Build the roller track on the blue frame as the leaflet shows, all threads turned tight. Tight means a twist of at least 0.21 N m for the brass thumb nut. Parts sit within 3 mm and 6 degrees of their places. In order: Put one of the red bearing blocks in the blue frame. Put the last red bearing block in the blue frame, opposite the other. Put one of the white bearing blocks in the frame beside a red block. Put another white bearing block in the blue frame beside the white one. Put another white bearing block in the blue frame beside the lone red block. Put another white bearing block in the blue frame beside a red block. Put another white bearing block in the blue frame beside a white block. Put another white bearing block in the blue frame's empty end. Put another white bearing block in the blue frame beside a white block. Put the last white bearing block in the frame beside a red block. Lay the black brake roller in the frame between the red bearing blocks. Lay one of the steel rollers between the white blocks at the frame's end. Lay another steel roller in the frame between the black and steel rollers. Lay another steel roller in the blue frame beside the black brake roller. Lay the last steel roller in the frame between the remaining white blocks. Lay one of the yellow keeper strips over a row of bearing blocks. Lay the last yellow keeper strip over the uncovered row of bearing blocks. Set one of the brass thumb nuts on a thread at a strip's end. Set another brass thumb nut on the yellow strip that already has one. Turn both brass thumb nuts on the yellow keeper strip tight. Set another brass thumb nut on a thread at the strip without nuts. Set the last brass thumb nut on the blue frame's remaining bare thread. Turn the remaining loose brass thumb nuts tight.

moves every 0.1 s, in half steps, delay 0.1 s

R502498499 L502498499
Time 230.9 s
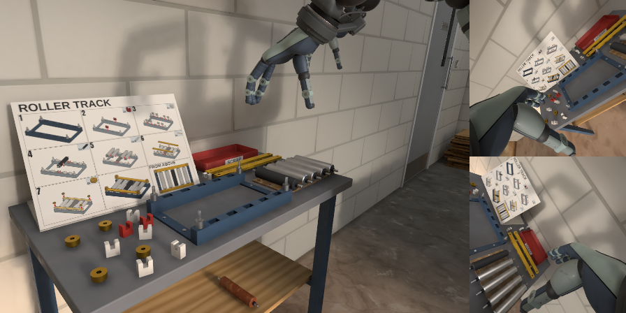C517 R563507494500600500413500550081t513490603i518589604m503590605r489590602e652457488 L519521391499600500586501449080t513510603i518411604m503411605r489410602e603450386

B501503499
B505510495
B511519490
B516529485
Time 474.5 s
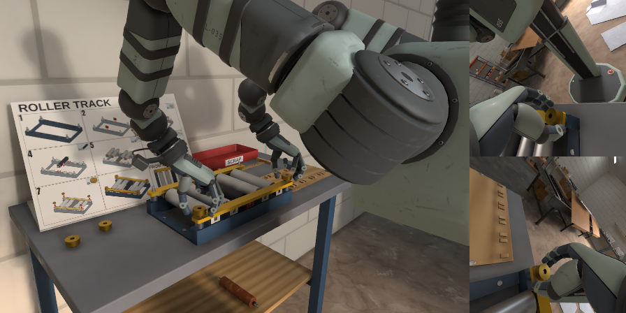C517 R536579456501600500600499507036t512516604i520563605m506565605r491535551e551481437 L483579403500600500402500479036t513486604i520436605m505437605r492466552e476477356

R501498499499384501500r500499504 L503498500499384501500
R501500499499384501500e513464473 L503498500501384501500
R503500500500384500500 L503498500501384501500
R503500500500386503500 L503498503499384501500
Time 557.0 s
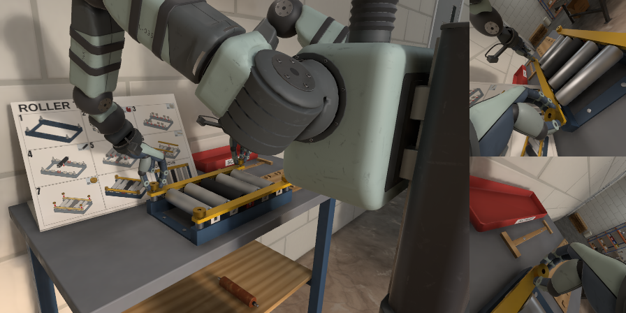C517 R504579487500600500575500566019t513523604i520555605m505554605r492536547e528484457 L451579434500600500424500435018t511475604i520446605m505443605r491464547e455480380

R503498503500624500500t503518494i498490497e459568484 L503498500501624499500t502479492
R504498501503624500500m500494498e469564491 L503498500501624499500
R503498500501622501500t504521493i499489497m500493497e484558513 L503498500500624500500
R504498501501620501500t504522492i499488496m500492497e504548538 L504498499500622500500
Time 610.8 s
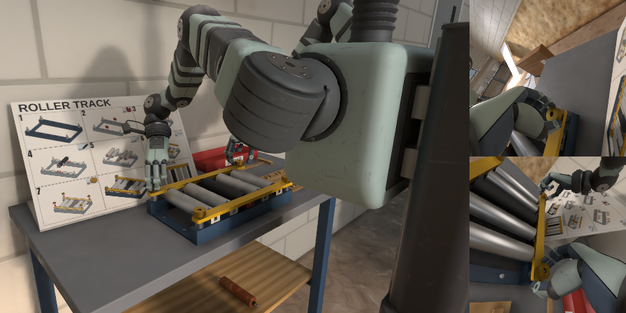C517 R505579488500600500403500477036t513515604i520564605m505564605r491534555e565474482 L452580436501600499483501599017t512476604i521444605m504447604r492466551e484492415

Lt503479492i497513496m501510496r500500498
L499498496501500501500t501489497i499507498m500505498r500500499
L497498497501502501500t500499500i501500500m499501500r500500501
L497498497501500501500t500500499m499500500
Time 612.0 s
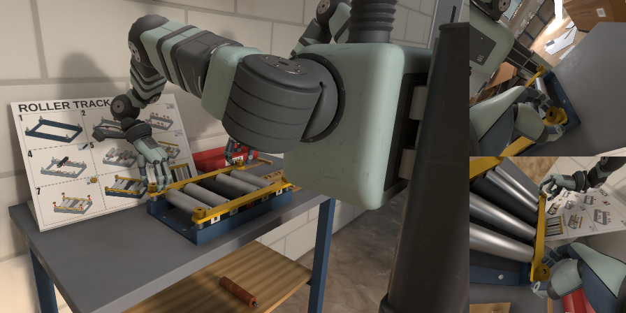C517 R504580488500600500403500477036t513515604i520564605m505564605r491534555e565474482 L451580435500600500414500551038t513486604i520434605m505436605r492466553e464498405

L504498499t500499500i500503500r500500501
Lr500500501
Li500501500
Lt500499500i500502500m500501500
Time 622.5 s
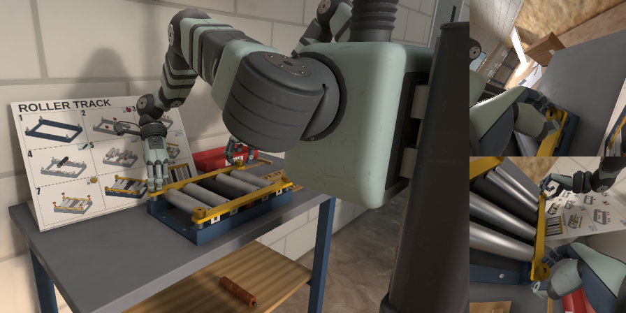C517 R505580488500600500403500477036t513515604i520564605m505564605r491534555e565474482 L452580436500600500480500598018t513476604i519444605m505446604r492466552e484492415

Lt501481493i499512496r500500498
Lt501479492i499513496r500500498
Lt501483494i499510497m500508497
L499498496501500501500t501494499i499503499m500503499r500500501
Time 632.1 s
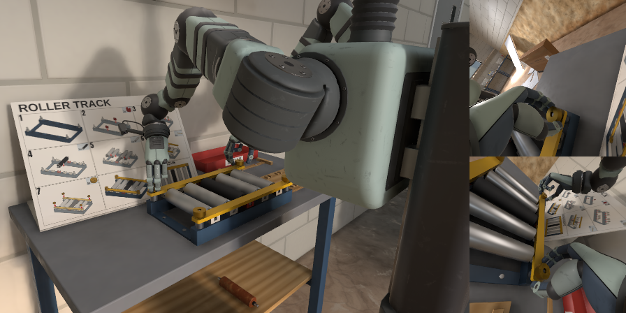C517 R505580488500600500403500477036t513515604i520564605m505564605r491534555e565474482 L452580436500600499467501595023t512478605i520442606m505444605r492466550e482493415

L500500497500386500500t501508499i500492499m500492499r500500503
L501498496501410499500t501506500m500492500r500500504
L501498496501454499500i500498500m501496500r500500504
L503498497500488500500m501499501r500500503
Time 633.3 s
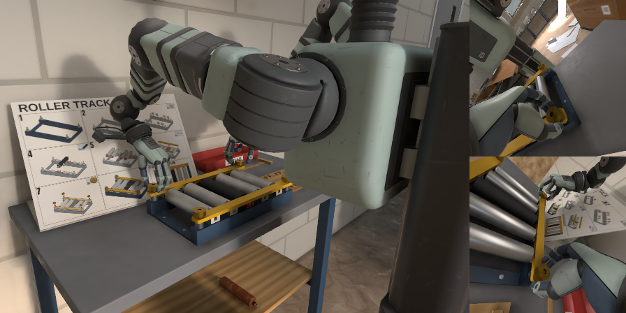C517 R505580488500600500403500477036t513515604i520564605m505564605r491534555e565474482 L451580436500600500414500551025t513480604i520441605m506442605r492466555e464500405

L503498497500510500500t500501500i500499500m500502500
L501498496501522499500t501487496i499506498m499507497r500500499
L501500496501554499500t503473489i498514495m499512494r500500497
L501500496501586501500t503471488i498515495m499513494
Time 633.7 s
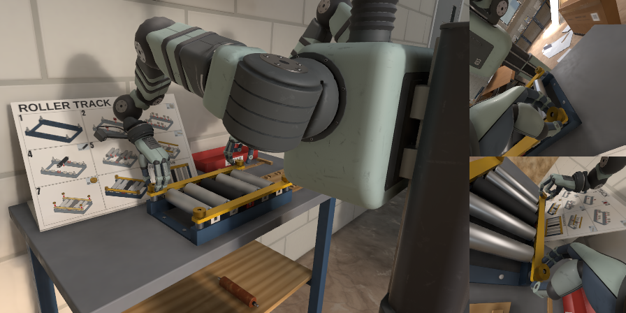C517 R505580488500600500403500477036t513515604i520564605m505564605r491534555e565474482 L451580436501600500427501568019t513476604i520444605m505446604r492466554e469498409

L501498496501602501500t502475490i499514496
L501498496500598500500t502476491m500511496r500500498
L499498496500562500500r500500498
L499498496500524500500t502478491i498513496m500510496r500500498
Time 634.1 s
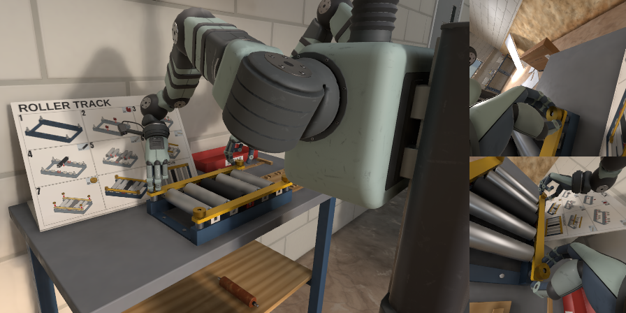C517 R505580488500600500403500477036t513515604i520564605m505564605r491534555e565474482 L452580436500600500479501598018t513476604i521444605m505446605r492466552e482494414

Lt502479493i498511497m500509497r500500498
Lt502479492m500509496r500500498
Lt502483495i498509498m500507497
L500498497501500501500t501494499i500503499m500503499r500500501
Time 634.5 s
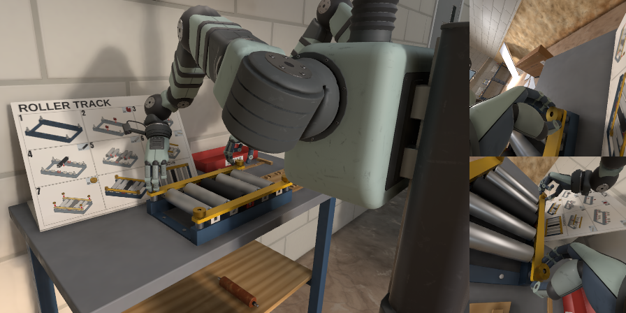C517 R505580488500600500403500477036t513515604i520564605m505564605r491534555e565474482 L452580436501600499484501599018t512476604i520444605m505446605r492466549e484493415

Lt500501500i501500500m499500500
L499498496500496500500i500499500
L500500497500484500500t500501500i500499500m500499500
L500500497500446500500
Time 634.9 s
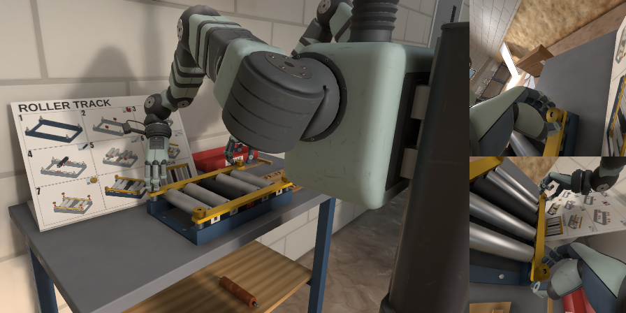C517 R505580488500600500403500477036t513515604i520564605m505564605r491534555e565474482 L452580436500600499482501598022t512478604i521443605m504445605r492466550e484492415

L500500497501408501500t501502500i500497500m501497500
L500500497500388500500t501506500i500493500m500493500r500500502
L500500497500390500500t501508500i499493500m500491499r500500503e410528446
L501498496500430500500t500505500m500494500r500500504
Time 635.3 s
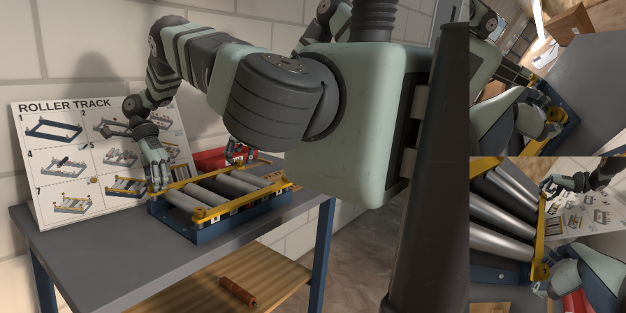C517 R505580488500600500403500477036t513515604i520564605m505564605r491534555e565474482 L451580436500600500420500559033t513483604i521436605m505438605r492466552e467499407

L503498494501474499500i499500500m500498500
L506498497r500500502
hold
hold
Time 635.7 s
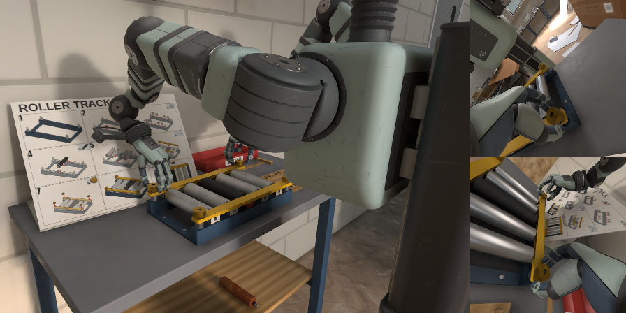C517 R505579488500600500403500477036t513515604i520564605m505564605r491534555e565474482 L452580436500600500413500550037t512485604i520436605m505436605r492466555e463499404

hold
L501500496500502500500t500496500i500504500m500503500
L501500496500504500500t500493500i500507500m500507500
L503498497500506500500t500490500i500505500m500510500
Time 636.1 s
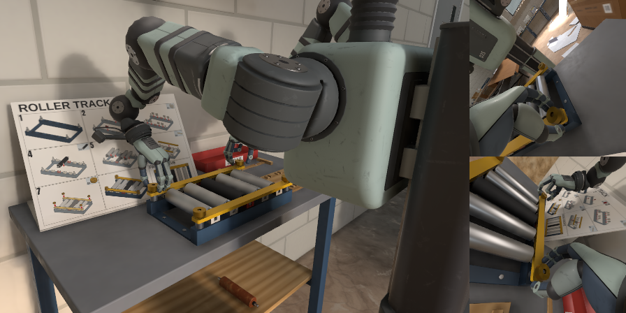C517 R505580488500600500403500477036t513515604i520564605m505564605r491534555e565474482 L452580436501600500414500550033t512484604i520438605m505437605r492466555e463499404

L501498499500506500500t500496500i500505500m500505500
L501498496500510500500t500497500i500505500m500505500
L501500496500522500500t501494499i500504499m500502499
L501500496501554501500t502479493i499510497m500509496r500500498
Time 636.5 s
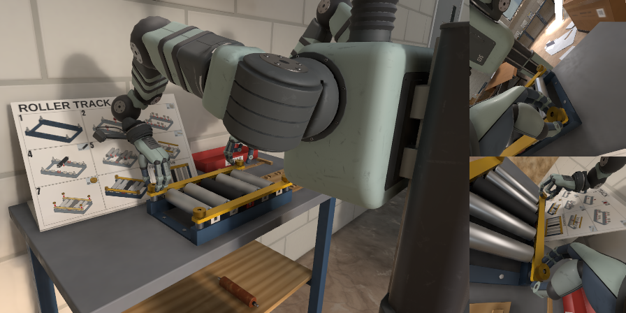C517 R505580488500600500403500477036t513515604i520564605m505564605r491534555e565474482 L452580436501600500417501556022t513479605i520443606m505445605r492466555e465499405

L501500496500586500500t504467485i498516494m500514493
L501498496500602500500i498517494m500514493r500500497
L501498496500598500500t504468485i498519493m499516493
L499496496500562500500t503472488i498517494m499514494r500500498
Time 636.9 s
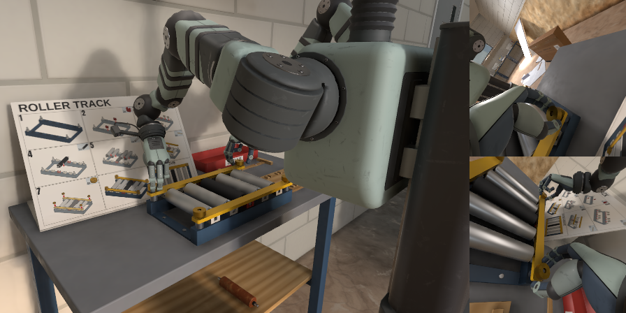C517 R505580488500600500403500477036t513515604i520564605m505564605r491534555e565474482 L452580436500600500465501594017t513475604i520444605m506446604r492466553e478495413

L497498494500524500500t502480493i498513496m499510496r500500498
Lt502483494i497510497m500507497r500500498
Lt502483494r500500498
Lt502487496i499508498m500505498
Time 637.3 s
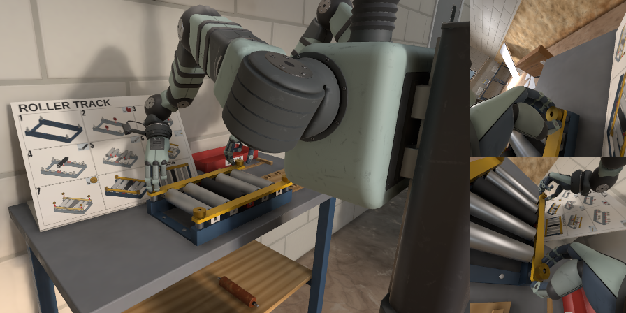C517 R505580488500600500403500477036t513515604i520564605m505564605r491534555e565474482 L452580436501600499484501599018t512476604i520444605m505446605r492466550e484492415

L500498497501500501500t501496499i500503499m500502499r500500501
Lt501500500i501500500m500501500
L499498496500496500500t500501500m500499500
L500498497500482500500i500499500
L500500497500444500500t500501500i500499500
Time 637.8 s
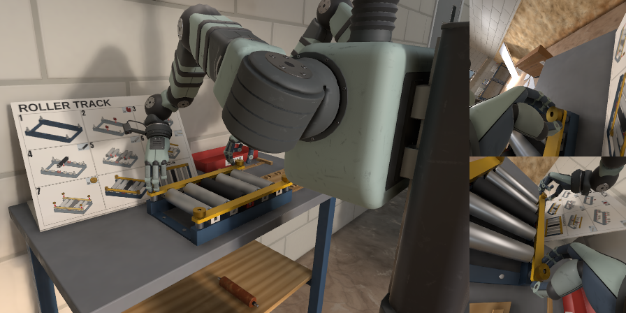C517 R505579488500600500403500477036t513515604i520564605m505564605r491534555e565474482 L452580436500600500484500599021t512478604i521443605m505445605r492466551e484492415

L500500497501406501500t500502500i500497500m500497500
L500500497501388501500t500507500i500493500m500493500r500500501
L500500497500392500500t501508500i500493500m500491500r500500503
L501498496499432499500t501505500i499496500m500494500r500500503
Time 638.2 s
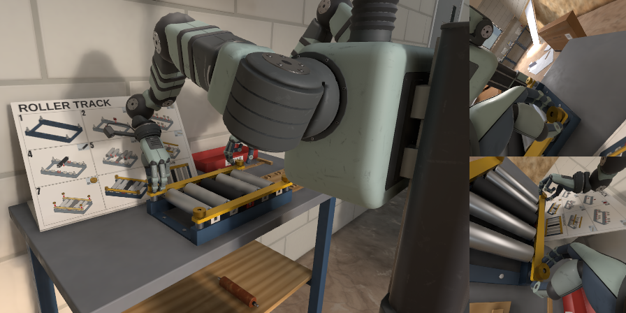C517 R505580488500600500403500477036t513515604i520564605m505564605r491534555e565474482 L452580436499600500432499574027t512481604i521440606m505442605r492466551e471497410

L501498496499474499500i499500500m500498500r500500503
hold
Lt500499500
Lr500500501
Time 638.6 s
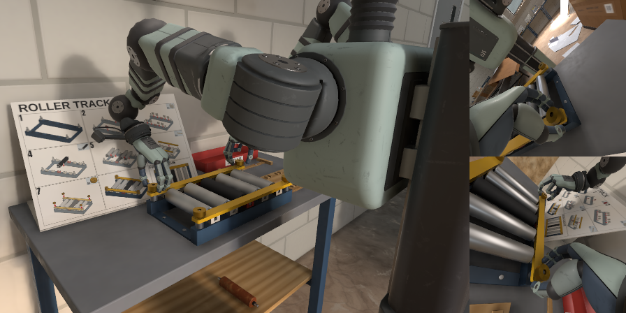C517 R505579488500600500403500477036t513515604i520564605m505564605r491534555e565474482 L451580436500600499413501549037t513486604i520436606m505436605r492466555e464500405

L501500496
L501500496503502500500t500497500i500504500m500503500
L503500497503504500500t500493500i500506500m500507500
L503498497500504500500t500490500m500510500
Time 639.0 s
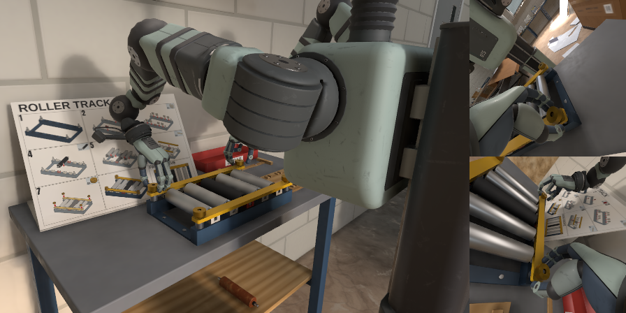C517 R505580488500600500403500477036t513515604i520564605m505564605r491534555e565474482 L451580436500600500413500550033t513484604i520438606m505438605r492466555e463500405

L503498497500504500500t500496500i500506500m500505500
L501498496500508500500t500497500i500505500m500505500
L501498496500514500500t500493498i500505499m500503499r500500499
L501500496500536500500t502482494i499509497m500507497r500500497
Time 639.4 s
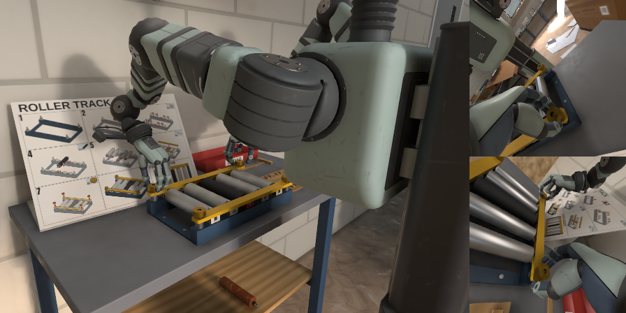C517 R505580488500600500403500477036t513515604i520564605m505564605r491534555e565474482 L451580436501600500415500553022t513479605i520443606m505445605r492466555e464499405

L501500496500572500500t502475490i498512495m500510495
L501498496500598500500t502477492i498512496m500509496
L501498496500606500500t502479492r500500498
L500498494500582500500t502479492r500500498
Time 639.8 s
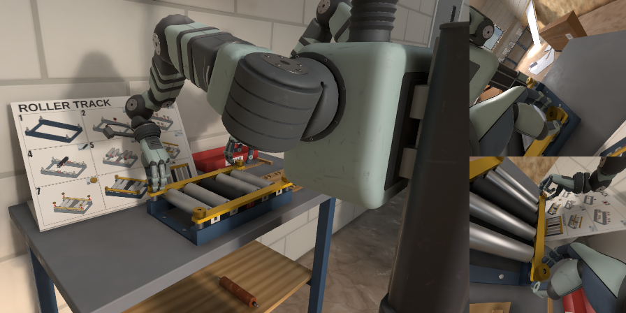C517 R505580488500600500403500477036t513515604i520564605m505564605r491534555e565474482 L452580436500600499457501590018t513476604i520444605m505446604r492466553e480494414

L499498496500542500500r500500498
Lt502481493i499512496m500508496r500500498
Lt502478492i499513496m500509496r500500498
Lt502476490i498514495m500510495r500500498
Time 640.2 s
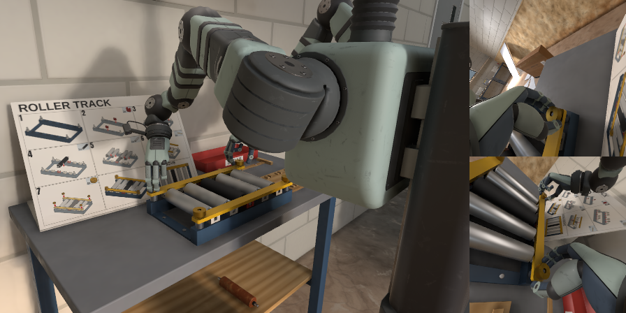C517 R505580488500600500403500477036t513515604i520564605m505564605r491534555e565474482 L452580436501600499484501599018t513476604i520444605m505446604r492466550e484493415

Lt501487496i499507498m500505498r500500499
L499498496501502501500t501500500i499500500m499500500r500500501
L499498496503498500500t501501500i500499500m500499500
L500498497503492500500i500499500
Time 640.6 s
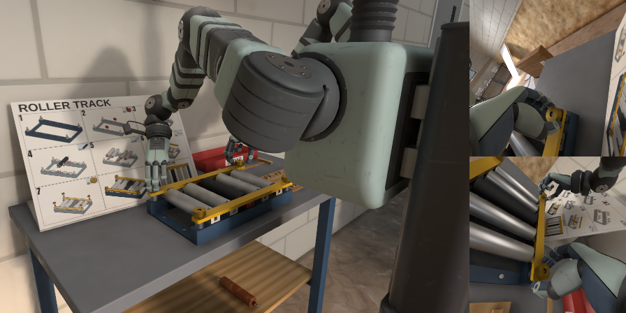C517 R505580488500600500403500477036t513515604i520564605m505564605r491534555e565474482 L452580436500600499485501599020t512477604i520443605m505445605r492466549e484492415

L500498497500464500500t501500500i500499500m500499500
L500498497500424500500t500501500i500499500m500499500
L500500497500396500500t501505500i500495500m500495500
L500502497500386500500t501507500i500493500m500492500r500500503e407530449
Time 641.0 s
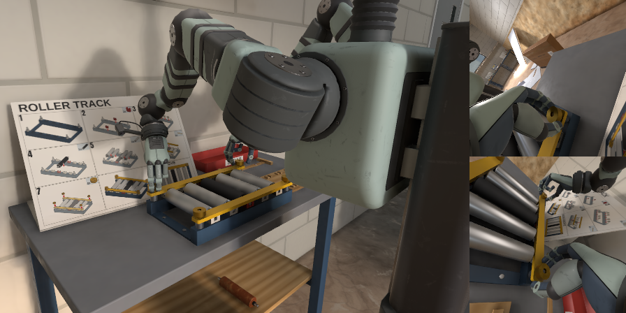C517 R505580488500600500403500477036t513515604i520564605m505564605r491534555e565474482 L452580436500600500450500586024t512479604i520441605m505443605r492466550e474497411

L501500496500408500500t500506500r500500504
L501496496500454500500i500498500m500496500r500500504
L504498496500488500500t500501500i500501500r500500503
L504498499m501500500
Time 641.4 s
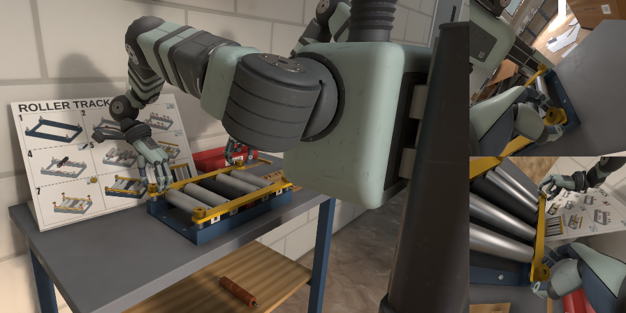C517 R504579487500600500403500477036t513515604i520564605m505564605r491534555e565474482 L451580435500600500413500550037t513485604i520435605m505436605r492466554e463499404

hold
hold
L501500496500502500500t500499500i500502500m500501500
L501500496500504500500t500495500i500505500m500505500
